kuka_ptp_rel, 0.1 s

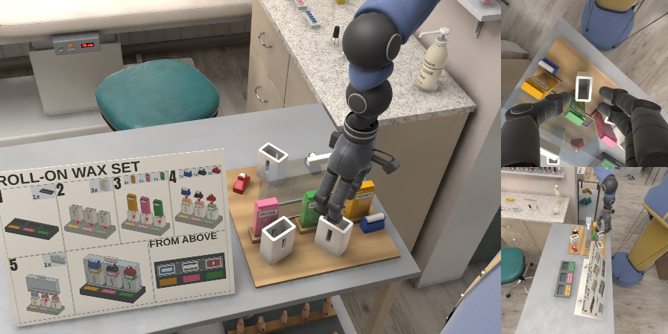R joints 102 39 -124 137 -64 -12 87, 489 -174 1014, 0 2 -100, -11 99 2, 48, tips 0 -36 177, 15 35 178, -15 35 178. Torso joints 873. Base. Camera 119 511 1831, 48 -53 -70, -71 -71 5

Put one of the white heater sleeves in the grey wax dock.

PTP_REL {A1 -0.42, A2 0.01, A3 -0.12, A4 -0.13, A5 0.10, A6 -0.44, A7 -0.17}
